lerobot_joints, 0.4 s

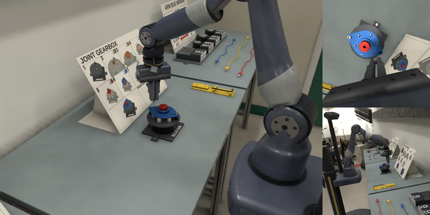R joints 10 31 86 -1 62 -144, 502 -79 116, 0 -1 -100, 71 70 -1, 8. Torso joints 489. Base. Camera 114 700 584, 36 -78 -51, -91 -42 0
{"j1.pos": 9.8, "j2.pos": 31.2, "j3.pos": 86.2, "j4.pos": -0.9, "j5.pos": 62.3, "j6.pos": -143.8, "grip.pos": 8, "t1.pos": 489.1, "forward.pos": 0.0, "left.pos": 0.0, "turn_left.pos": 0.0}

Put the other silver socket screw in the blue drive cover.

{"j1.pos": 7.0, "j2.pos": 31.7, "j3.pos": 87.1, "j4.pos": -0.4, "j5.pos": 60.7, "j6.pos": -149.2, "grip.pos": 0, "t1.pos": 489.1, "forward.pos": 0.0, "left.pos": 0.0, "turn_left.pos": 0.0}
